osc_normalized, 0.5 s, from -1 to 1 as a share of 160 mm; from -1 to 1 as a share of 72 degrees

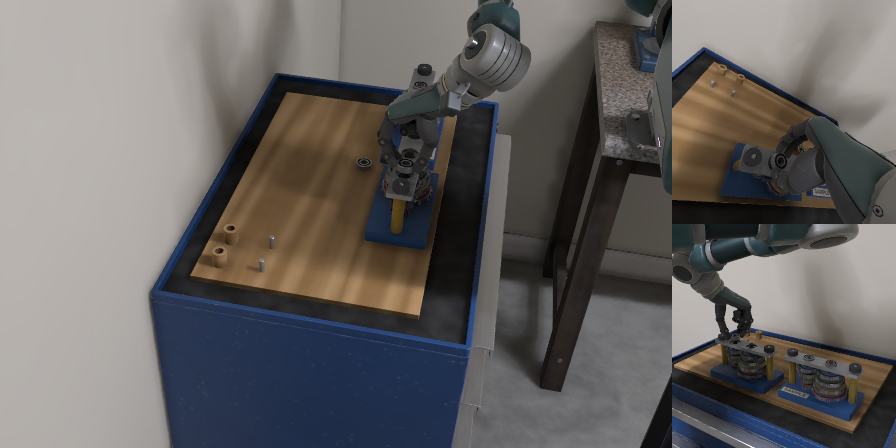R 421 -88 132, 0 0 -100, 96 -29 0, 22, tips 16 29 125, 23 65 125, 6 65 125, -10 43 56, -22 41 51. Base. Camera 334 950 831, 14 -77 -62, -98 -21 3

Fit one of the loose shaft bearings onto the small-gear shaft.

[-0.005, 0.001, -0.042, 0.000, 0.000, 0.000, 0.87, -0.010, -0.001, -0.006, 0.000, 0.000, 0.000, 0.000, 0.000, 0.000, 0.000, 0.000, 0.000, 0.000, 0.000, 0.000, 0.000, 0.000, 0.000]
